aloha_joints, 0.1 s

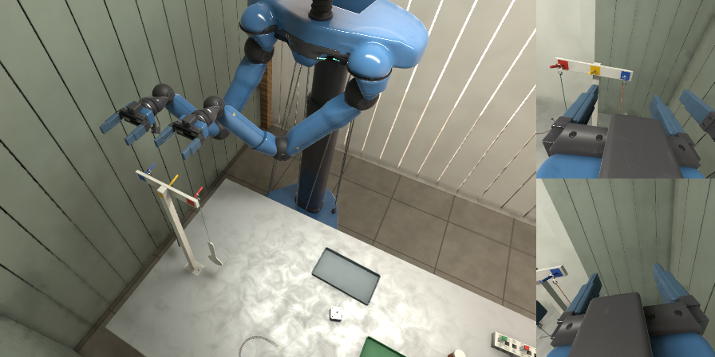R joints 19 29 122 30 -64 -14, 675 -313 503, 99 14 0, 14 -99 0, 94. L joints -51 38 101 -66 -70 36, 610 -136 499, 99 13 1, 13 -99 0, 94. Torso joints 679. Base. Camera 996 523 1250, -49 -37 -79, -61 80 0
[-0.891, 0.671, 1.755, -1.147, -1.217, 0.637, 1.00, 0.331, 0.508, 2.125, 0.528, -1.125, -0.245, 1.00, 0.679, 0.000, 0.000, 0.000]

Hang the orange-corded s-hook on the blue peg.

done
